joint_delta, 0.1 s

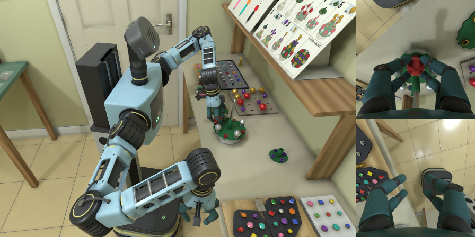R joints 135 96 -108 118 -81 116 24, 336 -422 939, -1 0 -100, -100 -1 1, 36, tips 19 -26 131, 19 26 131, -19 26 131, -19 -26 131. L joints 119 46 -106 134 -86 74 159, 377 96 873, 26 -9 -96, 31 95 -1, 16, tips 20 16 130, 19 -16 131, -19 -17 130, -19 17 130. Torso joints 543. Base. Camera 340 -764 1601, -13 74 -65, 98 17 0

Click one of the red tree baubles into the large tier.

R500501500501499500500501t500500500i500500500m500500500r500500500 L502501502500503502500485t499490496i500518493m501517493r500482493 B500500500
